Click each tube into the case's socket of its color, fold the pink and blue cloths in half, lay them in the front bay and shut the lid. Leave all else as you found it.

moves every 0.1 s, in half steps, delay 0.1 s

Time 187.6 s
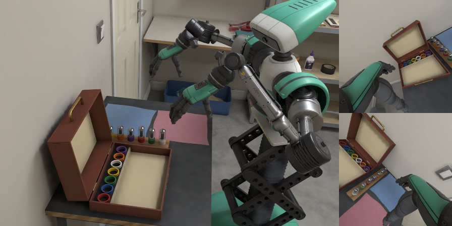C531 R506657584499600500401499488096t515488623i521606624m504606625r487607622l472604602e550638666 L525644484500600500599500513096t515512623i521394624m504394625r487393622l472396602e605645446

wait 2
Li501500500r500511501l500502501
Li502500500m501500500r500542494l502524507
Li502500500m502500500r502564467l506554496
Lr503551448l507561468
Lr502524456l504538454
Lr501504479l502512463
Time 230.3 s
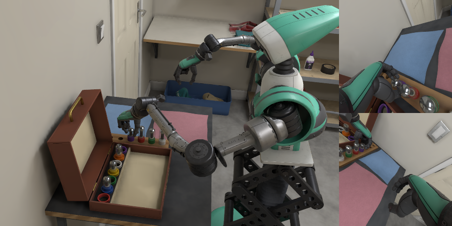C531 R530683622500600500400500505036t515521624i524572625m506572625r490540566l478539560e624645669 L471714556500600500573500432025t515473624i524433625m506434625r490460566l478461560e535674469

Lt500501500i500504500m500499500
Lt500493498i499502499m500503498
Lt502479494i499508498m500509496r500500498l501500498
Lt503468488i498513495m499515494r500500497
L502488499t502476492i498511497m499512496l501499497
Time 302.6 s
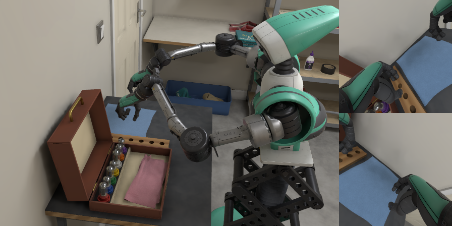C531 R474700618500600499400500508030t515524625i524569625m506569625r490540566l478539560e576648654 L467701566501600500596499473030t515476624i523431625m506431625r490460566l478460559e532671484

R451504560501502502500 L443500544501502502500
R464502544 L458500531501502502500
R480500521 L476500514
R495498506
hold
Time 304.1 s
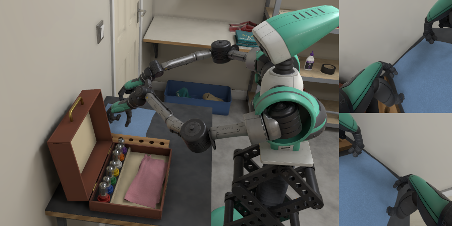C531 R464717625491600501401490512056t515511625i524582625m506583626r490540566l478539560e572655650 L456718578490599503595510470056t515488624i523418625m506417625r490460566l478460559e533673499

R502532499 L502532499
R502522499 L502522499
R500516500 L500516500
R491512501 L489510502
R482512505t501501500 L481508503
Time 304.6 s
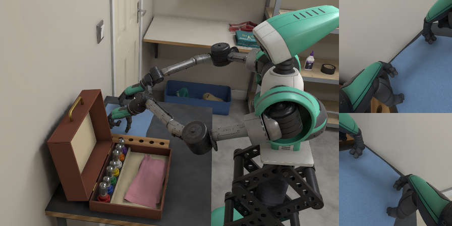C531 R464723625490599501401490512057t514510624i524582625m506583626r490540566l478539560e572658648 L456725578490599503595511470057t515489624i523418625m506417625r490460566l478460559e535676500

R473512506 L472510505
R471512507t501506500 L467510505
R468512507t501511500 L466508504t501491500
R470512509t502515500 L469508504t500489500
R477512506t501517500 L477508501t500487500
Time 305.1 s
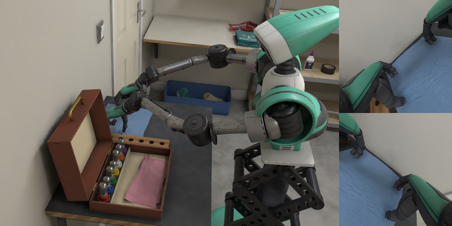C531 R459723625491600501401491512066t514501624i524582625m506583626r490540566l478539560e567659644 L451725579491600503595509470064t515496624i523418625m506417625r490460566l478460559e535673507

Rt501519500 Lt500487500
Rt501520500 Lt500487500
Rt502521499 Lt500488500
Rt502522499
Rt502522499
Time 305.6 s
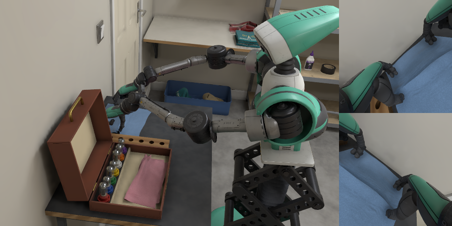C531 R457723626491600501401491512060t514507624i524582625m506583626r490540566l478539560e566659642 L449725579490599503595510470055t515488624i523418625m506417625r490460566l478460559e535672510

Lt501493500
Rt501512499i500498500m500498500 Lt501495500i500502500m500501500
R495510503502500499500t500501500i500495500m500495500 L496508501499500498500t500499500i500505500m500505500
R495508503499500496500t500498500m500495500 L497508499499500496500t500501500e497490502
R497506502498500494500t500497500i500495500m500495500 L497508499498500494500t500501500i500505500m500505500e495486503
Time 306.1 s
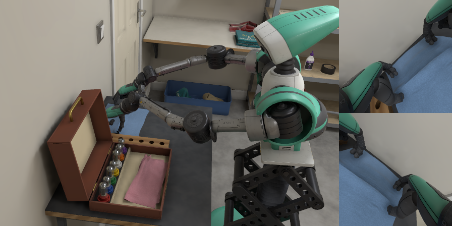C531 R457723626492600501401492512050t515514624i524579625m506580626r490540566l478539560e566659642 L449725580492600503595509470051t514486624i523421625m506420625r490460566l478460559e535671510

R501508502500500493500i500495500m500494500 L499508498497500492500i500504500m500505500e498486508
R504508502500500493500i500495500 L503508498497500492500i500504500m500505500e500490510
R504506502500500493500i500495500m500494500 L503508498498500494500i500504500m500505500e501490509
R506506501i500495500m500494500 L503506498499500496500i500504500m500505500e499494503
Ri500495500m500499499 L505506497i500504500m500505500e497498495
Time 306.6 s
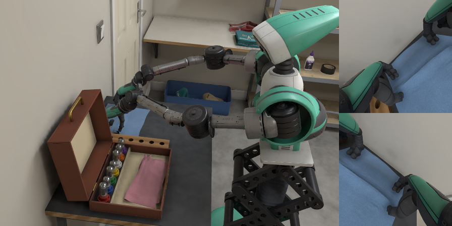C531 R457723626498600500401498511045t515513624i524572625m506574626r490540566l478539560e564659640 L450725579498600501595502469042t515484624i523427625m506428625r490460566l478460559e535667512

R507506500i500495500m500499499 L505504497i500503500m500505500e495500489
R510506500i500495500 L505504497i500504500m500505500e495500489
Ri500494500 L505504497m500505500e495500489
R509506499t500508500i499495499m500498500 L508504497i500503500m500505500e494500487
R509506499t501517498i499491497m500493498r500501498l501500498 L508504497i500503500m500505500e492500488
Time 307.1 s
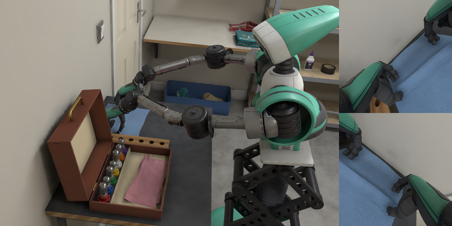C531 R458723626498600501401498512044t515512624i524569626m506573625r490540566l478539560e565659641 L451725579498600501595502470034t515482624i523432625m506435625r490460566l478460559e534667510

R509506499t502525496i498487496m500489497r500500497 L508504497i500503500m500505500e493502490
R508504502t502522496i499487497r500500497l501501497 L505504497i500503500m500505500e499504491
R504502502t501517496i499492498m499493498r500500497 L505504497i500503500m500505500e497504492
R504500499t500509498i500493499m499494499r500500497l501500498 L507504496i500503501m500505500e496504491
R506498498t500506499i499494500m500494500r500500497l500500498 L508504497i500504500m500506499e499504491
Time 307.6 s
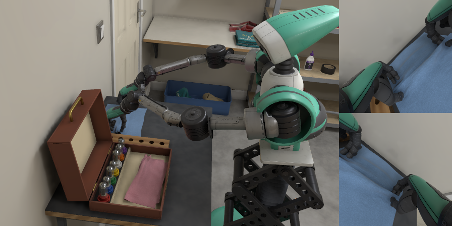C531 R460724626499600501401499512004t517538620i522555622m506561622r490540562l479540556e566659642 L452725579498600501595502469031t515484624i523437625m506441626r490460566l478460559e533667507

R506498498t500505499i499495499m500495500r500500497l500500498 L508504497i500504500m500501499e498504494
R504500499t500507498i499493499m500495500l500500498 L508504497i500506500e498504494
R506500501t501509497i499492498m500495499r500501497l500501498 L507502496e497504492
R506500501m500495499l500501498 L507502496i500505500e496504493
Rt501511497i499491497m500495499l500501498 Li500507499e497504495
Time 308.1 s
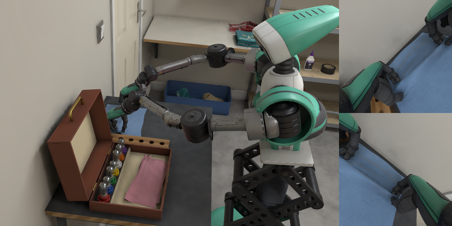C531 R462724626499600501401499511000t516539621i523552624m506554622r490540558l478540553e567658643 L453725578498600501595502470028t515485624i524443626m506442625r490460566l478460559e533667505

Ri499490497m500495499r500501499 Li500507499
Rt501512496m500495498l500501499 Li500507499
Rt501513495i497489496m500494498r500502499 Li500505499
Lt500493500i499502500m500501500
Ri497489496m499494498 Lt501485498i498503498m500505498r500499499l501500499
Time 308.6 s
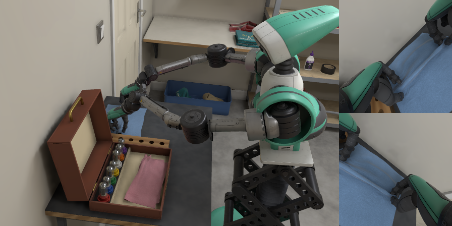C531 R462723626499600501401498512000t516539622i524551625m507552623r490542556l478542551e567658644 L454725578498600501595502470023t515485624i524451625m506442625r490460566l478460559e532667504

Rt501514495r499501500 Lt502476496i497507497m500509497r500500497l501500497
Ri497489496m499494497 Lt502475494i497510496m499510496
R502502499t501515495i496489496m500494497 Lt501483495i498508497m499508497r500500497
Rm500494497 L500498500t501486496i498509496m500506498r500500497l500500498
R502502499t501516494i496488495 L500498500t501486496m500504499l500500498
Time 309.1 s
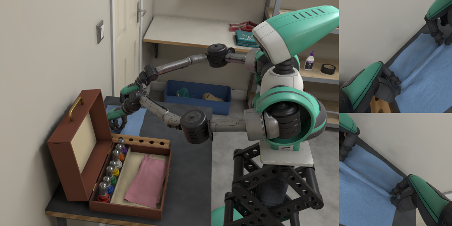C531 R462723625499600500401499512000t516539623i524550626m506551623r490543556l478542551e567658644 L454726578498600501595502470000t516467622i522454624m505453621r490460562l479460556e532668504

R500502500t501517494m499493497 Lt501485496m500505499r500500497l500499498
Lt501484496m499506499r500500497l500499498
Lt501484495l500499498
Rm499492496 Lt501484495m499507498r500499498l500499498
Rt501517493i496487495 Lt501483495m500506497l500499498
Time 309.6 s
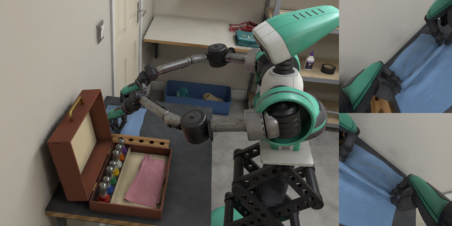C531 R462723625499600501401499512000t516539623i524550626m506551624r490543556l478542551e567658644 L454725578498600501595502470000t517466623i524453624m505455623r491460558l479459553e532667504

Lm501506497
Rt501518493 Lt500484494r499499499
Lt500483494
R502492499 L502490499m498508496r499499499
R504478499t501518493m500493497 L504474499499500498500m498507496r500498499
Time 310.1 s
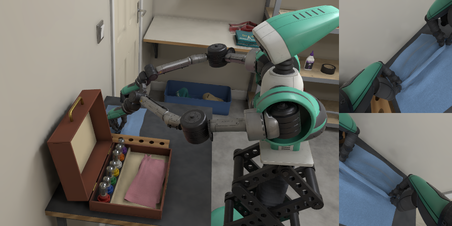C531 R462723625499600501401499512000t516538623i526548625m506549623r490543556l478542551e567658644 L454725578498600501595502470000t517465623i525453625m507455624r490459557l478458551e532667504

R504462499 L504462499
R506454501499500498500 L507456500t500483494
R507452500 L506452498
R507452500 L506452498499500498500
R504456499 L506456498
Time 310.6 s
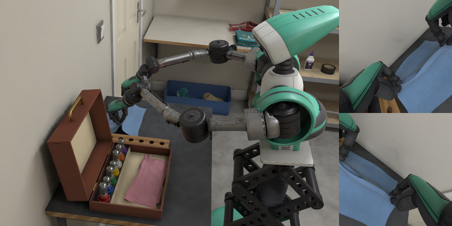C531 R463713625499600500401499511000t516538623i526548625m506549624r490543556l478542551e569654646 L455714577499600501595501470000t517465623i525453625m507455624r490457556l478458551e531664501

R506460501 L506460498t500484494
R504470499501500497500 L504472499
L502488499
hold
hold
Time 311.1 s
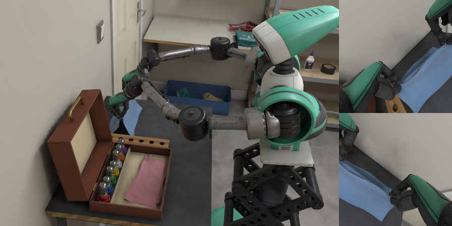C531 R465705626501600500401501512000t516538623i526548625m506549624r490543556l478542551e570651648 L456707577500600500595500470000t517465623i525453625m507455624r490457556l478458551e530661500

hold
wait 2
R502496499 L502496499
R508478497 L508478497
R515454494 L518456495
R525434490 L528436491e491474472
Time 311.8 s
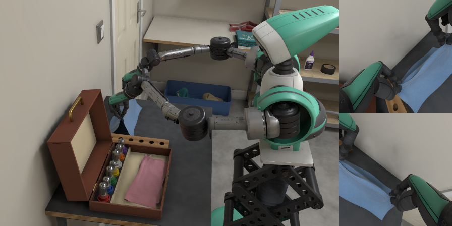C531 R465704625501600500401501512000t516538623i526548625m506549624r490543556l478542551e570650648 L457706577500600500595500470000t517465623i525453625m507455624r490457556l478458551e529661499

R533426485 L533426485
R540428473500500500500 L541428472
R548438460 L550438459
R555452446 L557454442499498498500
R559466431 L563468428
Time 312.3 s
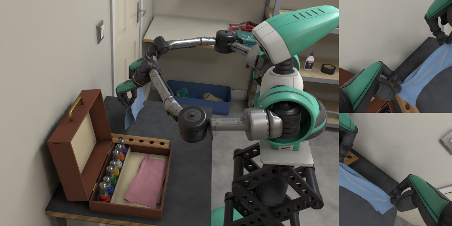C531 R475686619500600501401500512000t516538623i526548625m506549624r490543556l478542551e576643653 L467688571499600501595501470000t517465623i525453625m507455624r490457556l478458551e528655488

R553476418500498500500 L558478417e512498407
R545482409 L547482410
R527488402499498498500e471482476 L530490402499498498500
R511494398499496498500 L512494397
R494496395 L499498395501498497500
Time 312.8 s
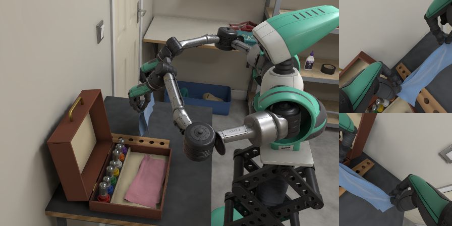C531 R487680598500600500401500511000t516538623i526548625m506549624r490543556l478542551e575639652 L480682549498600500596502472000t517465623i525453625m507455624r490457556l478458551e532656464

R487498395 L489500394501498497500
R482500396499498498500 L485500396499498498500
R484500398 L485498396499498498500e547488430
R484500398500498500500 L485500396
R482498399 L485500399500498500500
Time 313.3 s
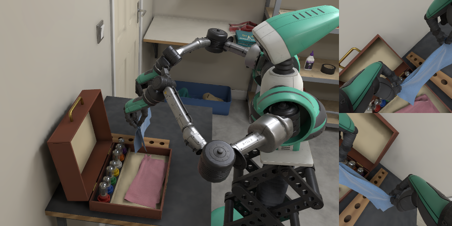C531 R484680569501600500400501508000t516538623i526548625m506549624r490543556l478542551e560637636 L478682521500600500596500473000t517465623i525453625m507455624r490457556l478458551e543655442

R480500400499498503500 L483500400
R481502404 L481502404
R481504409 L480504410
R480504414 L480504414500498500500
R480506421 L479504420
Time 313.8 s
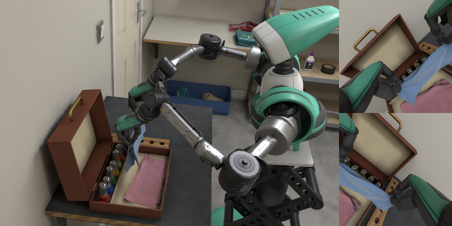C531 R479680543501600501400500507000t516538623i526548625m506549624r490543556l478542551e551637613 L474682494500600500597500474000t517465623i525453625m507455624r490457556l478458551e556653429

R481506426 L480504424
R484504434 L482504435
R488502447 L486504447
R493502471 L493502471
hold
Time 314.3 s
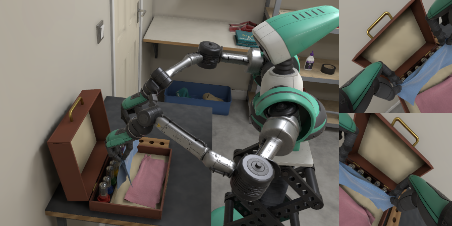C531 R475681524501600501400500507000t516538623i526548625m506549624r490543556l478542551e549638592 L469684475500600500597500475000t517465623i525453625m507455624r490457556l478458551e563651425

hold
hold
hold
hold
hold
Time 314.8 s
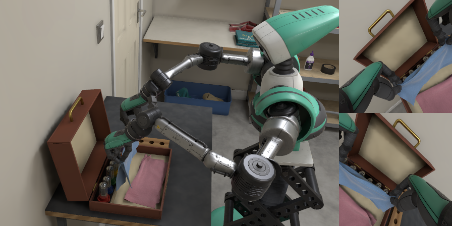C531 R474682523500600500400500507000t516538623i526548625m506549624r490543556l478542551e549638591 L468683474500600500597500475000t517465623i525453625m507455624r490457556l478458551e563651425

hold
hold
hold
hold
R522498497 L522498497
R547496495 L549498493
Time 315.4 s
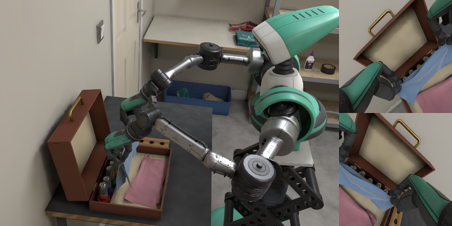C531 R474682523500600500400500507000t516538623i526548625m506549624r490543556l478542551e549638591 L469684474500600500597500475000t517465623i525453625m507455624r490457556l478458551e563651425

R572492492 L574494491
R589492488 L587494489
R594492489 L594494489
R594494489 L596496488
R596496488 L596496488e592464483
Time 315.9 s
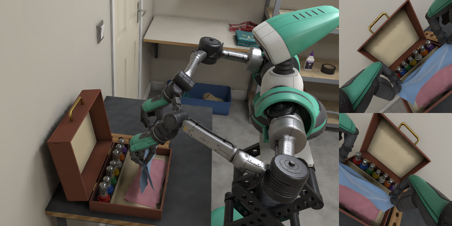C531 R496681520499600500400499507000t516538623i526548625m506549624r490543556l478542551e549635599 L490682472499600500597501475000t517465623i525453625m507455624r490457556l478458551e580644417

R594498489 L593500488e597466490
R583512490 L583512490e590468497
R566528491 L568532493e572474502
R537542494 L537544494e538490503
R509548499 L508548497e506498501
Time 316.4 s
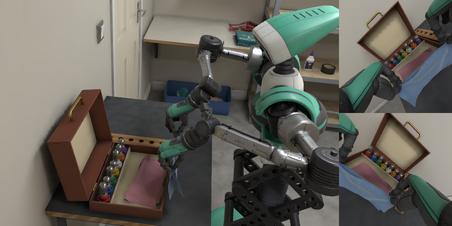C531 R517685518499600500400499507000t516538623i526548625m506549624r490543556l478542551e549634602 L512687470499600500597501475000t517465623i525453625m507455624r490457556l478458551e604635415

R478548503 L478546503
R456540506 L456538506
R447536507 L447536507
R448534506 L447534507
R448534506500498500500e498526497 L448534506
